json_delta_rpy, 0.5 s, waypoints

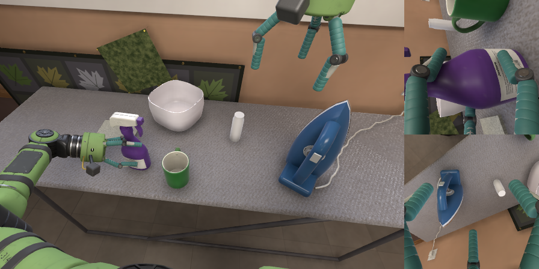R 409 56 408, 0 0 -100, 0 100 0, 102. L 457 407 84, 33 -87 -37, -70 4 -71, 75. Camera 95 170 573, 68 6 -73, 11 -99 2

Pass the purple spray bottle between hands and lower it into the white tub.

{"right": {"position": {"x": 26.4, "y": 24.0, "z": -6.3}, "rotation": {"roll": 9.1, "pitch": 1.1, "yaw": -6.6}, "grip": 0.75}, "left": {"position": {"x": 4.9, "y": -7.5, "z": 53.8}, "rotation": {"roll": 0.0, "pitch": -0.2, "yaw": -0.6}, "grip": 0.64}}
